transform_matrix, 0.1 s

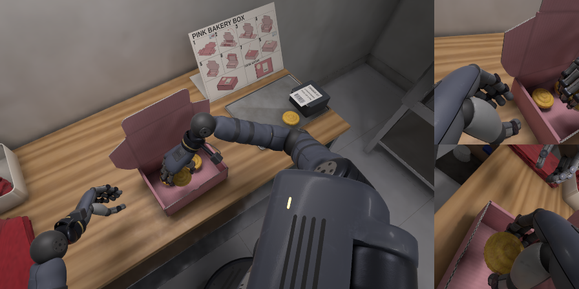R 467 -147 910, -1 -1 -100, 35 94 -1, 58, tips 15 10 125, 21 82 126, 4 83 125, -12 78 122, -27 79 109. L 544 37 965, -31 -63 -71, -90 45 0, 29, tips 15 -25 124, 21 -69 125, 4 -69 125, -12 -69 122, -27 -71 110. Base. Camera 136 95 1728, 32 -43 -84, -80 -60 0
right matrix: -0.936 0.351 -0.006 0.467 0.351 0.936 -0.007 -0.147 0.003 -0.009 -1.000 0.910; gripper: 0.058; thumb: 0.015 0.010 0.125; index: 0.021 0.082 0.126; middle: 0.004 0.083 0.125; ring: -0.012 0.078 0.122; little: -0.027 0.079 0.109
left matrix: -0.317 -0.895 -0.313 0.544 -0.635 0.445 -0.631 0.037 0.704 -0.002 -0.710 0.965; gripper: 0.029; thumb: 0.015 -0.025 0.124; index: 0.021 -0.069 0.125; middle: 0.004 -0.069 0.125; ring: -0.012 -0.069 0.122; little: -0.027 -0.071 0.110
base: 0.000 0.000 0.000

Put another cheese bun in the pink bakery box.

right matrix: -0.956 0.292 0.001 0.474 0.292 0.956 -0.002 -0.128 -0.001 -0.001 -1.000 0.908; gripper: 0.057
left matrix: -0.317 -0.895 -0.313 0.544 -0.634 0.445 -0.632 0.037 0.705 -0.002 -0.709 0.965; ring: -0.012 -0.069 0.121; little: -0.027 -0.072 0.110
